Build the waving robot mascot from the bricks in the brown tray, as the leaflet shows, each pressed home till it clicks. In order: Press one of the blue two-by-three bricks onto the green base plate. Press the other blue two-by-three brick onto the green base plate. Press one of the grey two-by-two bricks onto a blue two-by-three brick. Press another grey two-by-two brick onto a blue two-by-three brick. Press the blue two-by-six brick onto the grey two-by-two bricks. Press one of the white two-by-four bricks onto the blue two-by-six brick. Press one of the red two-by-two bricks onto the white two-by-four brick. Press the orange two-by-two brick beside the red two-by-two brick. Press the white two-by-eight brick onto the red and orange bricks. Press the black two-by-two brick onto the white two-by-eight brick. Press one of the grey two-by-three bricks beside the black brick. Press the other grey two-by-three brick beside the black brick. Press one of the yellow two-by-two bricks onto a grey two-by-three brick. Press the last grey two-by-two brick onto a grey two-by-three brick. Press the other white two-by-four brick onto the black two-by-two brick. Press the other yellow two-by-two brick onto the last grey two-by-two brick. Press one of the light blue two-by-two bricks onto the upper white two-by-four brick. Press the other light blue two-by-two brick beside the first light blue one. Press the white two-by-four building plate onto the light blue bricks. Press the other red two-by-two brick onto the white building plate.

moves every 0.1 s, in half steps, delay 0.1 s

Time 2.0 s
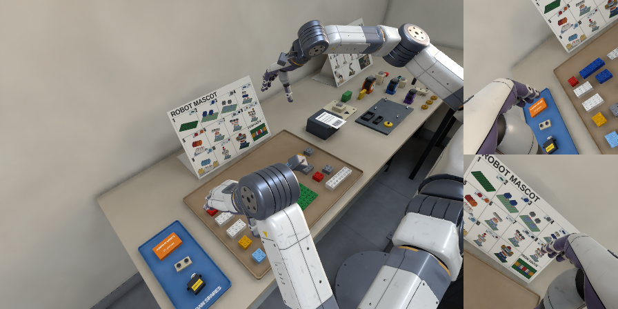C543 R531614445500600500434500575096t515488623i521606624m504606625r487607622l472604602e627583447 L494626331500600500566500425096t515512623i521394624m504394625r487393622l472396602e536633260

hold
R500498500 L500498500
R500490500e500490500 L500490500e500490500
R500480500e500480500 L500480500e500480500
R500470500e500468500 L500470500e500470500
R500462500e500462500 L500462500e500462500
R500452500e500454500 L500452500e500454500
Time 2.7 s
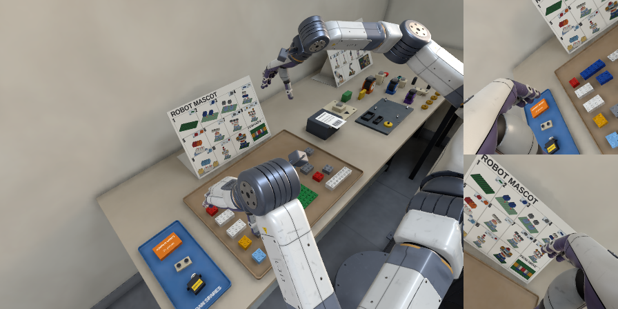C543 R531610445500600500434500575096t515488623i521606624m504606625r487607622l472604602e627579447 L494622331500600500566500425096t515512623i521394624m504394625r487393622l472396602e536630260

R500444500e499450497 L500444500e497446501
R500444500e499450496 L500442500e497446503
R500452500e501454498 L500452500e497452501
R500458500e500458500 L500458500e500458500
R500456500e500456500 L500458500e500458500
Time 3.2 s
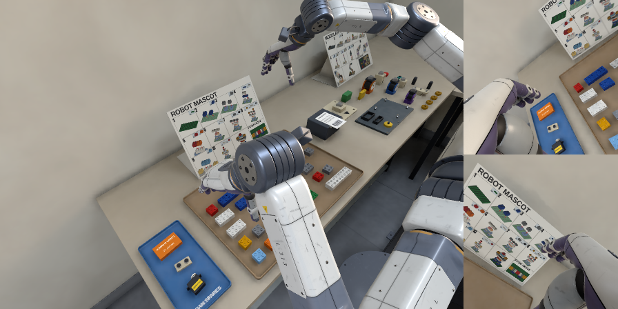C543 R531598445500600500434500575096t515488623i521606624m504606625r487607622l472604602e627567446 L494609331500600500566500425096t515512623i521394624m504394625r487393622l472396602e535617260

R500456500e500456500 L500456500e500458500
R500456500e500456500 L500456500e500456500
R500458500e499456502 L500458500e501456498
R500456500e500454500 L500456500e500454500
R500456500e500456500 L500456500e500456500
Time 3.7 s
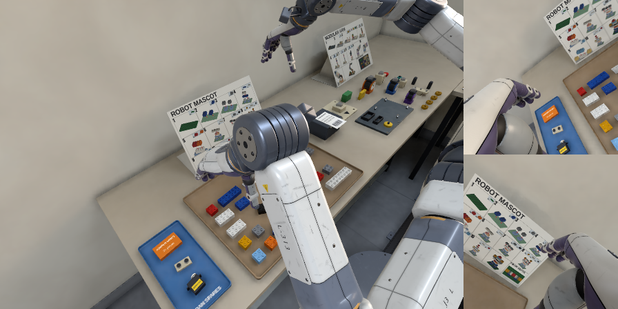C543 R531587445500600500434500575096t515488623i521606624m504606625r487607622l472604602e627556446 L494598332500600500566500425096t515512623i521394624m504394625r487393622l472396602e535607260

R500458500e500458500 L500456500e500458500
R500456500e500458500 L500456500e500456500
R500456500e500456500 L500456500e500456500
R500454500e500454500 L500456500e500456500
R500456500e500454500 L500454500e500456500
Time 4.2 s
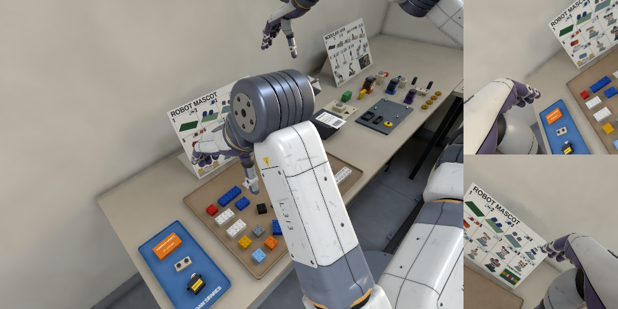C543 R531576445500600500434500575096t515488623i521606624m504606625r487607622l472604602e627545446 L494587332500600500566500425096t515512623i521394624m504394625r487393622l472396602e535596260

R500456500e500454500 L500454500e500454500
R500456500e500456500 L500456500e500456500
R500456500e500456500 L500458500e501458498
R500456500e500458500 L500458500e500458500
R500458500e500458500 L500458500e500458500
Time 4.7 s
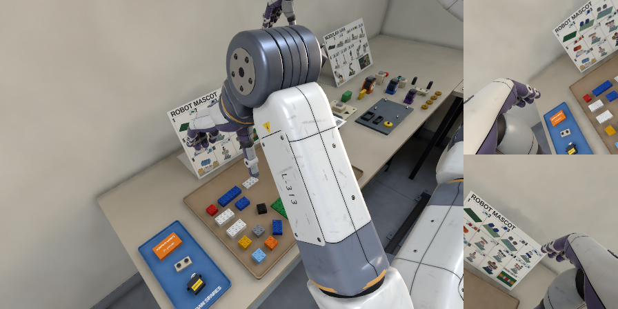C543 R531564445500600500434500575096t515488623i521606624m504606625r487607622l472604602e627534446 L494576332500600500566500425096t515512623i521394624m504394625r487393622l472396602e535584260

R500458500e500458500 L500458500e500458500
R500460500e500458500 L500458500e500458500
R500460500e499460502 L500460500e501460498
R500466500e501460504 L500466500e503464497
R500476500e501468504 L500478500e505472498
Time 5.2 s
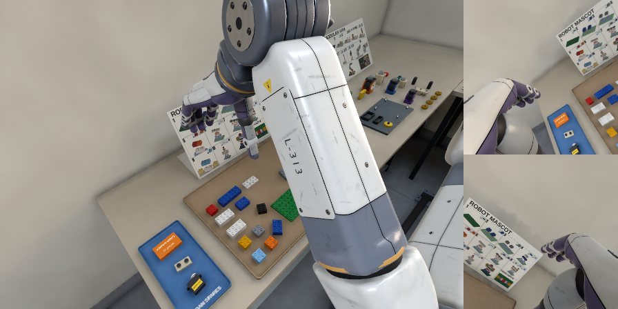C543 R531554445500600500434500575096t515488623i521606624m504606625r487607622l472604602e627524446 L494566331500600500566500425096t515512623i521394624m504394625r487393622l472396602e535574260

R500488500e501482503 L500488500
hold
hold
hold
hold
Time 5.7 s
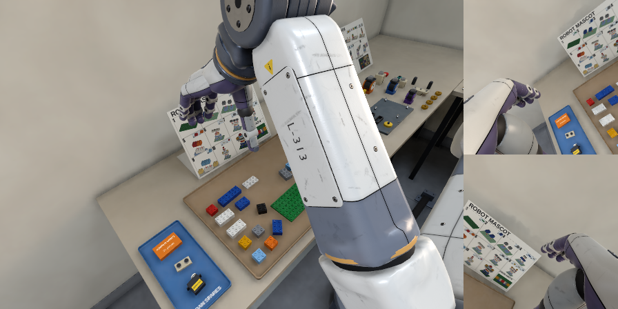C543 R531551445500600500434500575096t515488623i521606624m504606625r487607622l472604602e627520447 L494563331500600500566500425096t515512623i521394624m504394625r487393622l472396602e536571260

hold
B500503500
B500513500
B500527500
B500541500
B500551500
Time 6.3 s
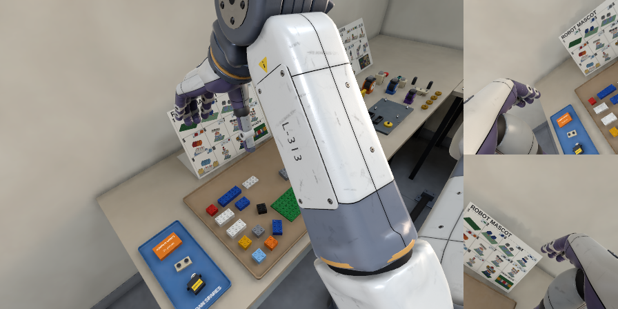C543 R529551443499600499434500575096t515488623i521606624m504606625r487607622l472604602e623520444 L491562329500600499566500425096t515512623i521394624m504394625r487393622l472396602e532570256

B501559500
B501562500
B500562500
B500558500
B500549500
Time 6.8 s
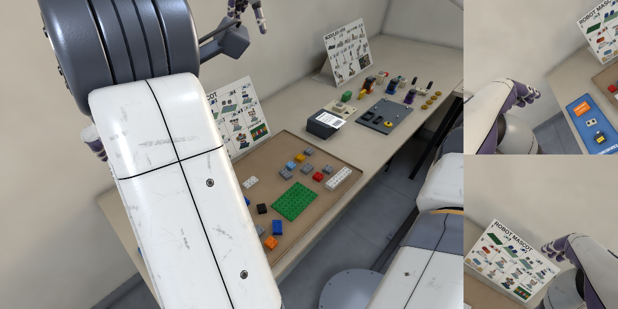C543 R504551421500600500434500575096t515488623i521606624m504606625r487607622l472604602e600520423 L466563308500600500566500425096t515512623i521394624m504394625r487393622l472396602e509570236

B500538501
B501526501
B500512500
hold
hold
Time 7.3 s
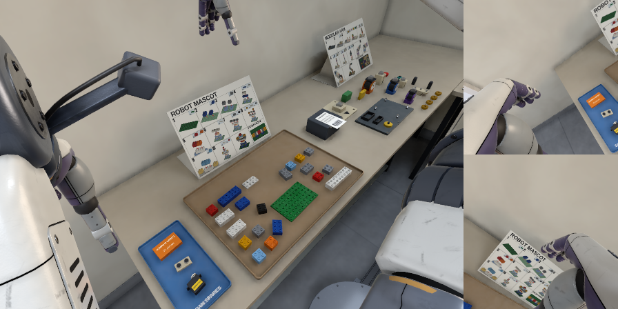C543 R489551408500600500434500575096t515488623i521606624m504606625r487607622l472604602e586520411 L452563295501600500566500425096t515512623i521394624m504394625r487393622l472396602e495570224

hold
hold
hold
hold
hold
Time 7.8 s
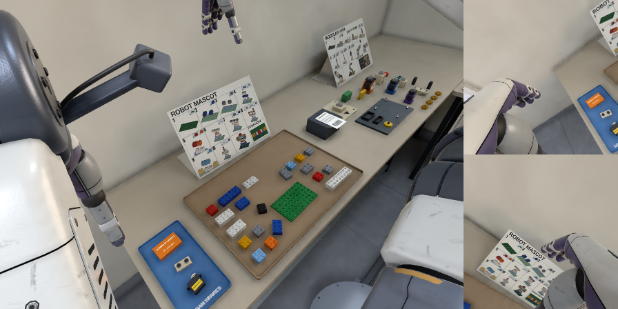C543 R491551409500600500434500575096t515488623i521606624m504606625r487607622l472604602e586520412 L453563296500600500566500425096t515512623i521394624m504394625r487393622l472396602e495570224

hold
hold
hold
hold
hold
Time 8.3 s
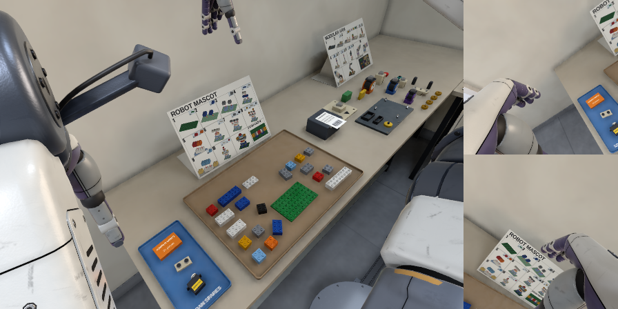C543 R491551409500600500434500575096t515488623i521606624m504606625r487607622l472604602e586520412 L453563296500600500566500425096t515512623i521394624m504394625r487393622l472396602e495570224

Li501500500r500516501l500505502
Li502500500m501500500r500543492l502529507
Lm502500500r502563465l506558492
Li502500500r503549448l507559464
Lr502524457l505535455
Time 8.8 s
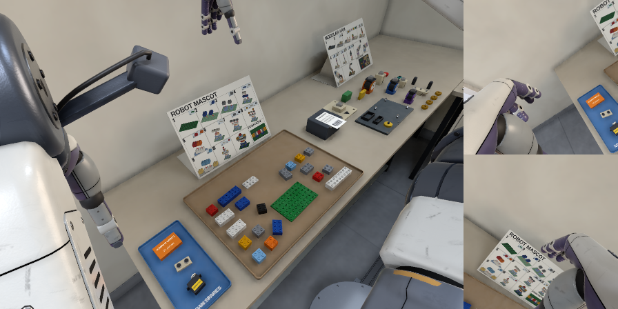C543 R491551409500600500434500575096t515488623i521606624m504606625r487607622l472604602e586520412 L453563296500600500566500425096t515512623i523395624m505394625r488437613l474426609e495570224

Lr501504479l501509465
hold
Lr500500498
Lr500499496l501499498
Ri501500500m501500500r500484501l500495502
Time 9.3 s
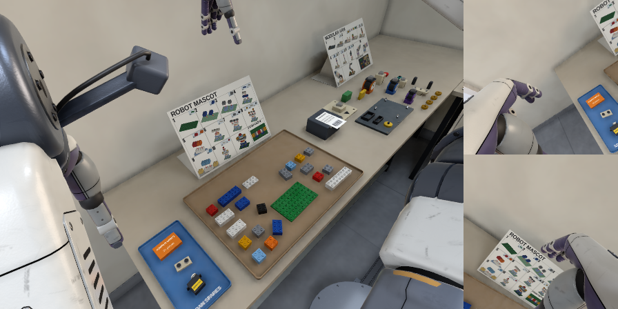C543 R490551409500600500434500575096t515488623i521606624m504606625r487607622l472604602e586520411 L453563296500600500566500425096t515512623i524395624m506394625r490460570l478462561e495570224

Ri502500500r500456492l502471507 Lr500500498
Rm502500500r502437465l506442492 Lr500500499
Ri502500500r503451448l507441464
Rr502477456l505465455
Rr501496479l501492467
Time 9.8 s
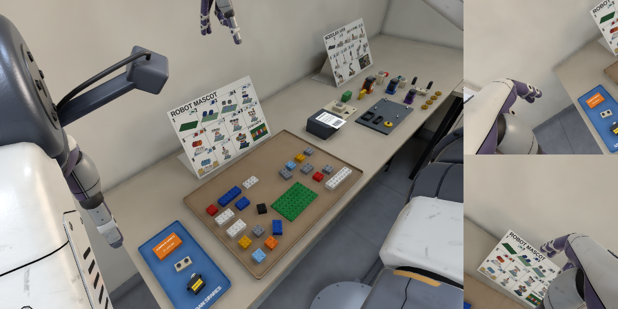C543 R490551409500600500434500575096t515488623i523605624m506606625r489543591l477547596e586520411 L453563296500600500566500425096t515512623i524395624m506394625r490460566l479461560e495570224

Rl500501486
Rr500500498
R498502499497500501500r500501496l501500497
R496508494492500504500r500500498l500500498
R494520487483502507500r500500498
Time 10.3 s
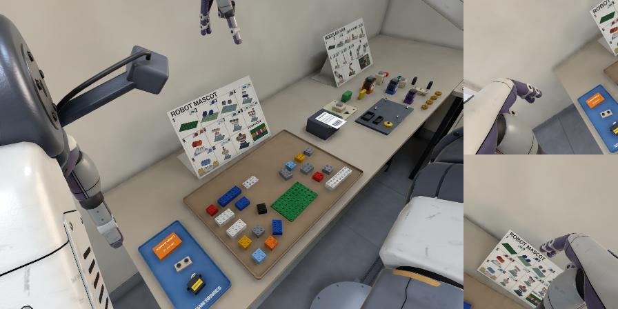C543 R490551409500600500434500575096t515488623i524605624m506606625r490540568l479539561e586520412 L453563296500600500566500425096t515512623i524395624m506394625r490460566l479461560e495570224

R490530480473504512500r500500499e506520519
R487538472459506515500e510526527
R484544462447508517500e514534533
R482546454433514521500e518546540
R485542446422520521500e523554544
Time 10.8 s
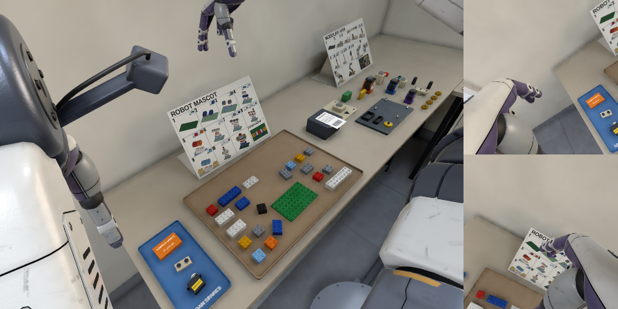C543 R487558402489596473436514576096t515488623i524605624m506606625r490540566l478539560e588525417 L453563296500600500566500425096t515512623i524395624m506394625r490460566l479461560e495570224

R488532445410526521500e527568550
R493522447398530517500e535572551
R497510454387538513500e540582550
R502496471377544507500e547588548
R507486492365550499500e556594545
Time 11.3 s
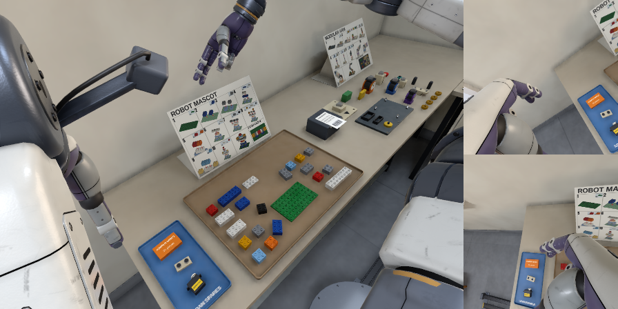C543 R483564387462547420447560560096t515488623i524605624m506606625r490540566l478539560e595541428 L453563296500600500566500425096t515512623i524395624m506394625r490460566l479461560e495570224

R512482519357552492500e564598542
R519484549350554485500e572600536
R528494578344556479500e577596529
R536516602339556475500
R547540620338554473500
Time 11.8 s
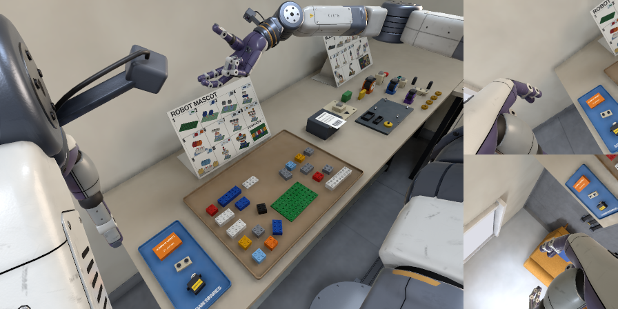C543 R485557394426458448464591478096t515488623i524605624m506606625r490540566l478539560e611564438 L453563296500600500566500425096t515512623i524395624m506394625r490460566l479461560e495570224

R557570633335554469500
R569600635337554468500
R584624623341556469500
R600646607345558471500e603564485
R612656584356560475500e598550481
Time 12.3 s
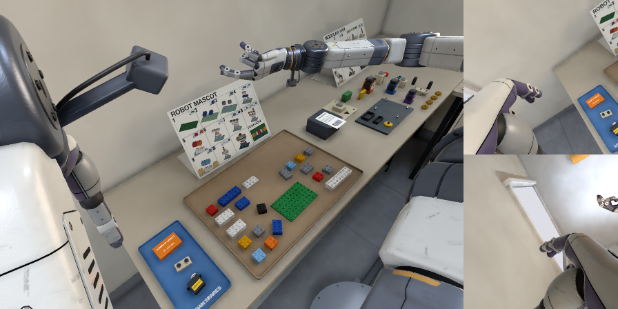C543 R500577429415480549448512415096t515488623i524605624m506606625r490540566l478539560e634584438 L453563296500600500566500425096t515512623i524395624m506394625r490460566l479461560e495570224

R622662562363562475500e597540479
R629658537375562475500e591530477
R635652514386564475500e585520475
R635638495399564475500e581512475
R632624481409562476500e569504478
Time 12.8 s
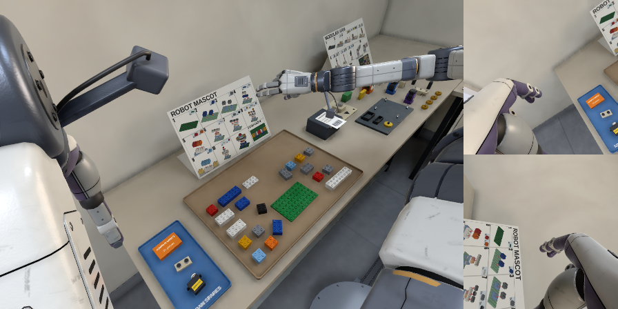C543 R532618443452566559413457478096t515488623i524605624m506606625r490540566l478539560e658594433 L453563296500600500566500425096t515512623i524395624m506394625r490460566l479461560e495570224

R624604472423558477500
R616588465435554475500
R604568464447546477500
R589552465457540478500
R572538470468532482500
